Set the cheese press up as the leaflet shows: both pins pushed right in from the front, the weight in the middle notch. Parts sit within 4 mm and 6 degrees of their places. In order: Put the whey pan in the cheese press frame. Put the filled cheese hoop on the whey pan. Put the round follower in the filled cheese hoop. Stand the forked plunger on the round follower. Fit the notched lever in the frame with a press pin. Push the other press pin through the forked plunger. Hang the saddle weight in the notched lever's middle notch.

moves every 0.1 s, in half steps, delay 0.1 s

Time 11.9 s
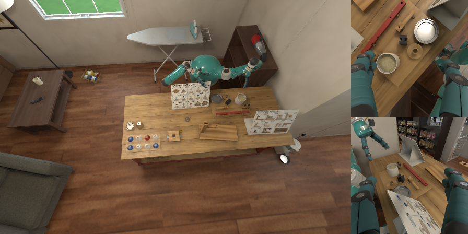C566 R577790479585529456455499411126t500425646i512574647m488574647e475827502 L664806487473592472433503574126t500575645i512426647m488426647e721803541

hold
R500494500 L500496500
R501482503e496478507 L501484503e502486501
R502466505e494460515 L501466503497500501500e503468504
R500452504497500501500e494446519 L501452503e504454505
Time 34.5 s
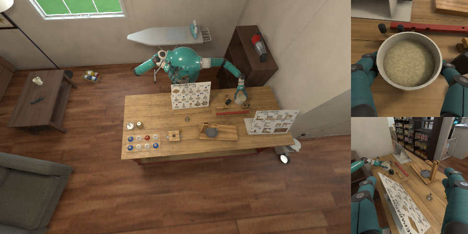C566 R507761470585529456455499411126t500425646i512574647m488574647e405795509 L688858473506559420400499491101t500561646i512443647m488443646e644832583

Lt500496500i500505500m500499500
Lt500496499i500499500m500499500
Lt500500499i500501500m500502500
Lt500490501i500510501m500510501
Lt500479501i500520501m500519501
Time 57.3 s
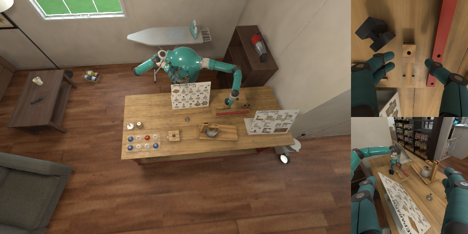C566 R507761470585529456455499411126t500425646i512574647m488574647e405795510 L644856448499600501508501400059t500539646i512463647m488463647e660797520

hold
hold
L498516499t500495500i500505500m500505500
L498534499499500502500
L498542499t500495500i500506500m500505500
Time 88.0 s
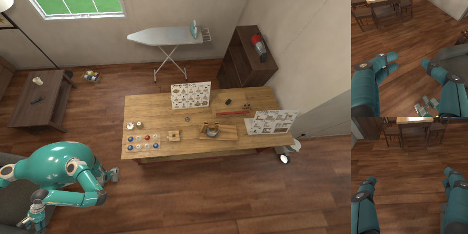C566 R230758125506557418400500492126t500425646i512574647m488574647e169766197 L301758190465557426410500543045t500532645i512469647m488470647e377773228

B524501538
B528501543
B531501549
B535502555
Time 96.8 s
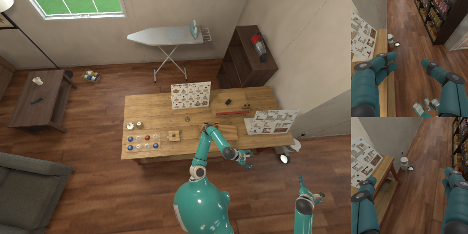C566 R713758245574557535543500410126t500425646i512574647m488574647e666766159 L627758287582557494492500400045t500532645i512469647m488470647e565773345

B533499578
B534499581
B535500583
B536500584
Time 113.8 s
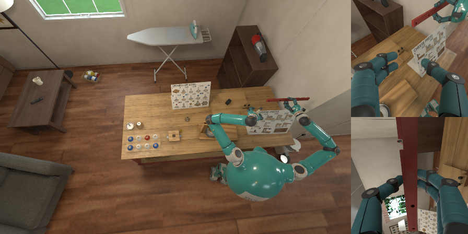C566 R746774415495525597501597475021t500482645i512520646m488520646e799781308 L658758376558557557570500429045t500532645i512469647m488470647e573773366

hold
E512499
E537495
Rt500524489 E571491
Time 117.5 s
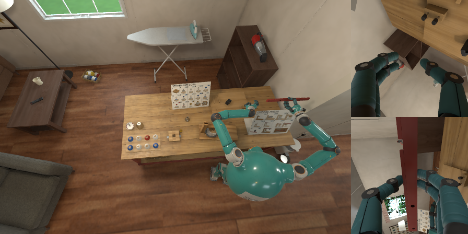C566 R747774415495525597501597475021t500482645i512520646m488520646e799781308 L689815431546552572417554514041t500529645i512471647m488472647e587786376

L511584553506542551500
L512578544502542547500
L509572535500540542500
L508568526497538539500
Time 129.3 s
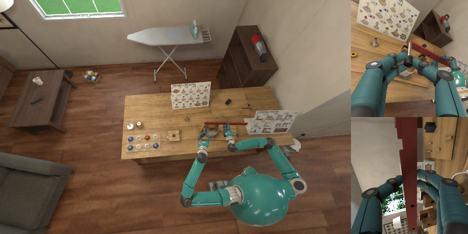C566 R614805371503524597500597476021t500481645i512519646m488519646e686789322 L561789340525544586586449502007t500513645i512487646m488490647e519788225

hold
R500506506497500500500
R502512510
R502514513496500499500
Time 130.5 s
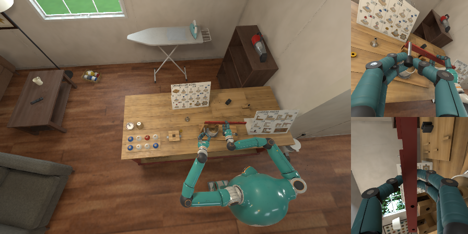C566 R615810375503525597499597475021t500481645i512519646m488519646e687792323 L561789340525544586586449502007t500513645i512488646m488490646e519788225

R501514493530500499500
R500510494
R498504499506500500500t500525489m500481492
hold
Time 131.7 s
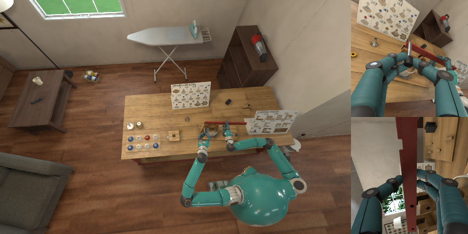C566 R615809374504523597500597477021t500481645i512519646m488519646e687791323 L561789340525544586586449502007t500513645i512488646m488490646e519788225

hold
hold
R500500500503502500500
R498502499504504498500
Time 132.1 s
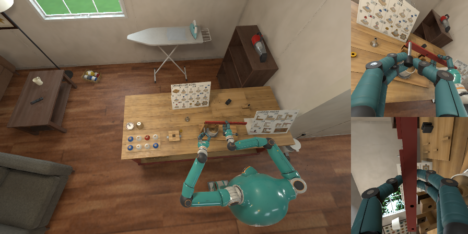C566 R615808374504527596499596473021t500481645i512519646m488519646e687790323 L561789340525544586586449502007t500513645i512488646m488490646e519788225

R498506499
R500510500
R500510506
R499506507502500501500
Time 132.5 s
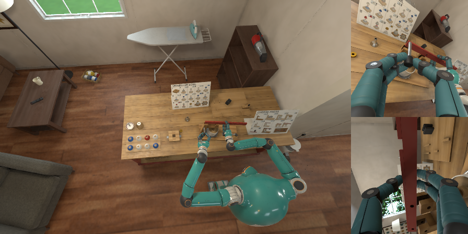C566 R615809374506525597500597474021t500481645i512519646m488519646e686791322 L561789340525544586586449502007t500513645i512488646m488490646e519788225

R499508504510500501500
R500510497518500500500
R501514493525500498500
R501514493528500498500
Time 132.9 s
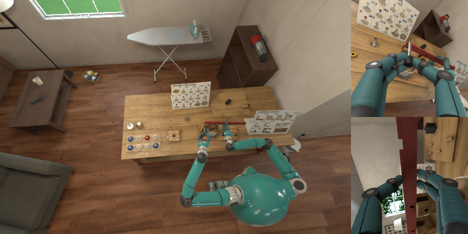C566 R615811375505519598499598481021t500481645i512519646m488519646e686793322 L561789340525544586586449502007t500513645i512488646m488490646e519788225

R501508496518500500500
R500502497507500501500
hold
R500500500
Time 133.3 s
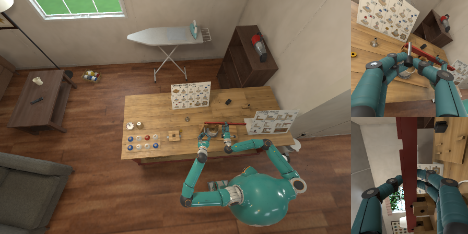C566 R615812374505505600500600495021t500481645i512519646m488519646e685795322 L561789340525544586586449502007t500513645i512488646m488490646e519788225

hold
R500500500
R498506499506500500500
R498512499510500498500
R500516497508500499500
R501516498
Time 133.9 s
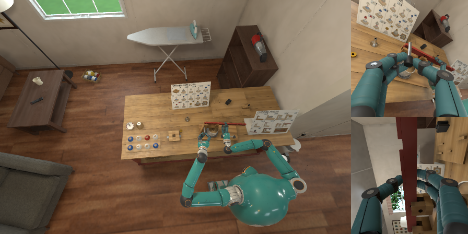C566 R615814373505501600501600499021t500481645i512519646m488519646e684796321 L561789340525544586586449502007t500513645i512488646m488490646e519788225

R500516500501502498500
R500516500
R500510500500500500500
hold
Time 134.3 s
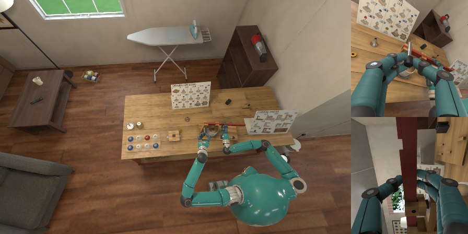C566 R615817373506499600502600501021t500481645i512519646m488519646e683799321 L561789340525544586586449502007t500513645i512488646m488490646e519788225

hold
hold
L493522499507504504500
L486546498516508506500
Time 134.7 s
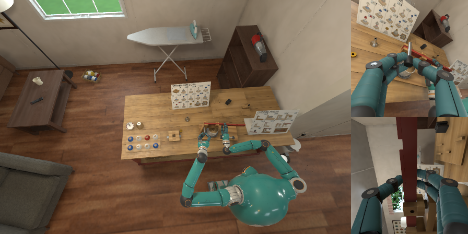C566 R615817373506499600501600501021t500481645i512519646m488519646e683799321 L561789340525544586586449501007t500513645i512488646m488491646e519788225

L485566503528510510500
L493572512537512512500
L516574524526508509500
L537572534506502502500
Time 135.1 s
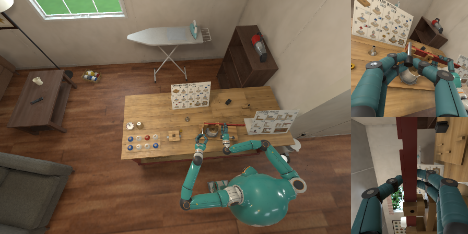C566 R615817373506499600501600501021t500481645i512519646m488519646e683799321 L558803342529527592589457485007t500513645i512488646m488491646e519801219

L554560535484496494500
L554548532471492488500t500481491m500514494
L540532523469490490500
L527522515475492492500
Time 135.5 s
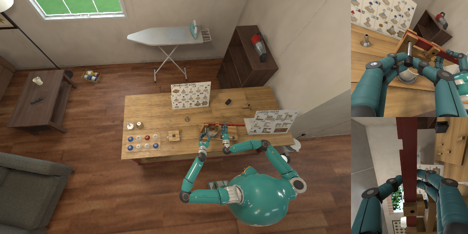C566 R615817373506499600501600501021t500481645i512519646m488519646e683799321 L569815349528537589587451493007t500513645i512488646m488491646e518801230

L515512507485496496500
L504504501
hold
hold
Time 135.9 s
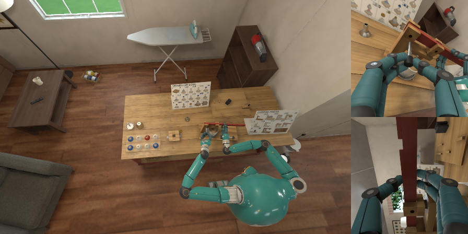C566 R615817373506499600501600501021t500481645i512519646m488519646e683799321 L572818350526544586586449500007t500513645i512488646m488491646e518797236

L500500513503498500500
L499500526507494501500
R500500500 L500498518
L500498506
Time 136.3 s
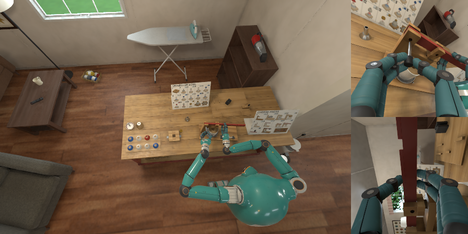C566 R615818373506499600501600500021t500481645i512519646m488519646e683799321 L572818353524542588586449501007t500513645i512488646m488490647e518800238

hold
hold
hold
L497502503
L499502504
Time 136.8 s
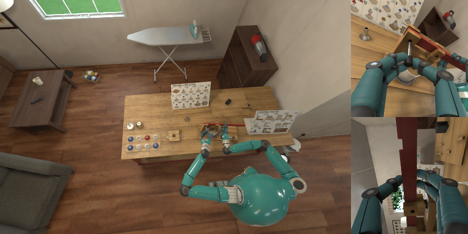C566 R615817373506499600501600501021t500481645i512519646m488519646e683799321 L572817354524542588586449501007t500513645i512488646m488491647e518801239

L499500507
Rt500525488i500480492m500481493 L499498510
L501500511
L502500510
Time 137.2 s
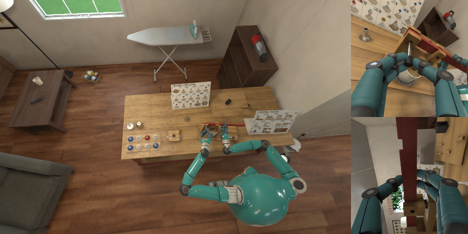C566 R615817373506499600501600501021t500481645i512519646m488519646e683799321 L571818355524542588586449501007t500513645i512488646m488491647e519801241

L500500506
hold
hold
L500500506
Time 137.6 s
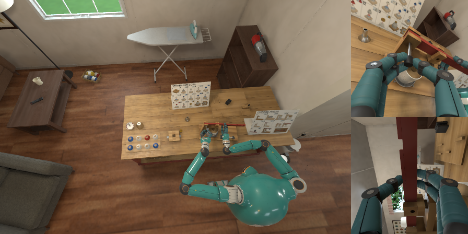C566 R615817373506499600501600501021t500481645i512519646m488519646e683799321 L572818357524542588586449501007t500513645i512488646m488490647e519802242

L500500513
L500500516
L501500514
L501500508
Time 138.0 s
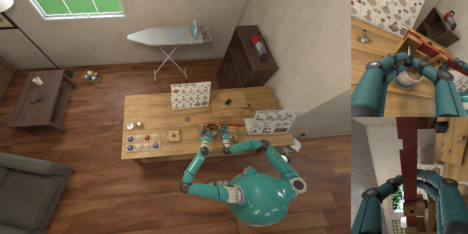C566 R615817373506499600501600501021t500481645i512519646m488519646e683799321 L572818359524542588586449501007t500513645i512488646m488490647e519803244

hold
hold
L500500506
L501500514
L501500517
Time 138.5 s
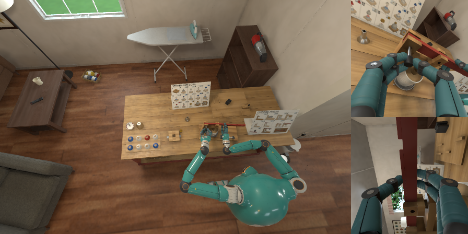C566 R615817373506499600501600501021t500481645i512519646m488519646e683799321 L572818360524542588586449501007t500513645i512488646m488490647e519804246

L500500516
L500500516
L501500514
L501500508
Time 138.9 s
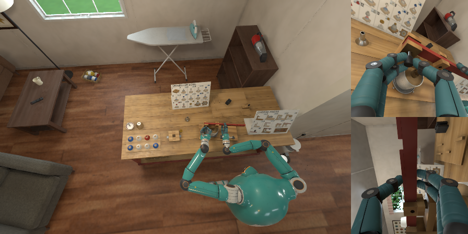C566 R615817373506499600501600501021t500481645i512519646m488519646e683799321 L572818363524542588586449501007t500513645i512488646m488490647e520806249

hold
hold
hold
Rt500513495i500489497m500490497 Lt500490496i500509496m500507497
Rt500499500i500499500m500499500 Lt500499500i500501500m500501500
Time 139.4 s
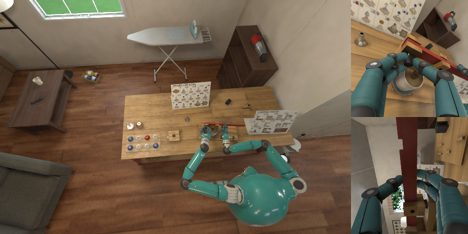C566 R615817373506499600501600501021t500481645i512519646m488519646e683799321 L572818365524542588586449501007t500513645i512488646m488490647e520807251

R501500498t500498500i500501500m500501500 Lt500502500i500499500m500499500
Rt500498500i500503500m500503500 L500500497t500503500i500498500m500497500
Rt500497500i500504500m500504500 Lt500503499i500496499m500496499
R500498497t500492500i500508500m500508500 L500498497t500506500i500494500m500491500
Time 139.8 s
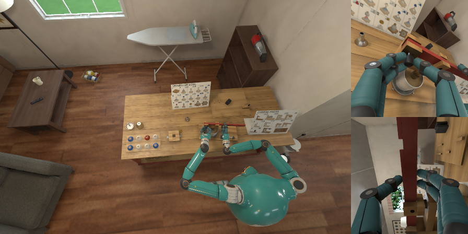C566 R615817373506499600501600501026t500478646i512522647m488522647e683799321 L572818365524542588586449501013t500516645i512486646m488488647e520807250

R499498486t500492500i500508500m500509500 L499498486490500499500i500494500m500492500
R498500472i500505500m500505500 L499498473480500502500t500503501i500497501
R497500461t500497500m500502500 L493498465477500502500t500501500e496444486
R499500455 L484504466479500500500e497444479
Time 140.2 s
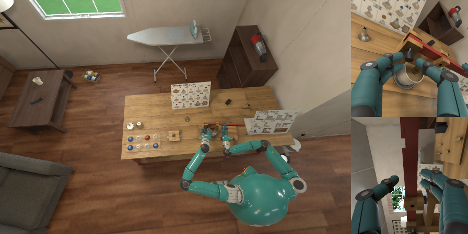C566 R615817370506499600501600501041t500471646i512529647m488529647e683799321 L572817362524548585586450504024t500521645i512480646m488480647e520802249

R499500457 L477510478487500500500
R499502467 L475512495
R497502482 L484508510
L495502519m500501500
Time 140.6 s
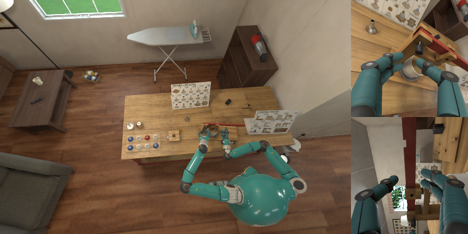C566 R614817361506499600501600501043t500470646i512529647m488529647e681799320 L568820357523556580586451509024t500521645i512480647m488479647e519794245

L502500523
L502500523
hold
L499500502
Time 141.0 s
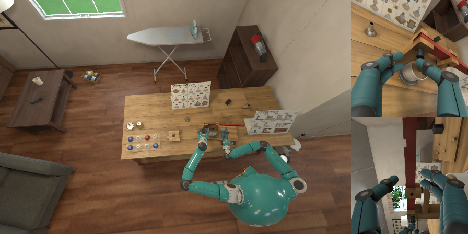C566 R614817361506499600501600500043t500470646i512529647m488529647e681799319 L567820361523556580586451509024t500521645i512480647m488480647e520798249

L498496487
L499494473
L499488467
L499486470
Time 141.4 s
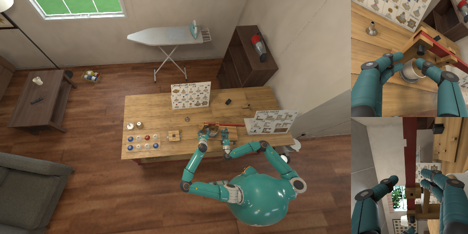C566 R614817361506499600501600501043t500470646i512529647m488529647e681799319 L567819358523556580586451509024t500521645i512480647m488480647e519796246

L501490483
hold
L500500500
hold
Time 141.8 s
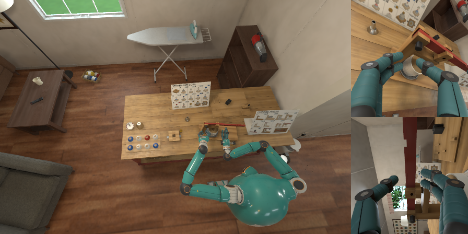C566 R614817361506499600501600501043t500470646i512529647m488529647e681799319 L567817355523556580586451509024t500521645i512480647m488480647e519791242

R503496500 L499496502498500499500t500504500i500496500m500495500
R514478496501500498500 L500482513492500494500t500509500i500491500m500491500
R528458492501500496500e519454511 L501464524484502484500
R545438493500502494500e522388508 L504448529477502475500
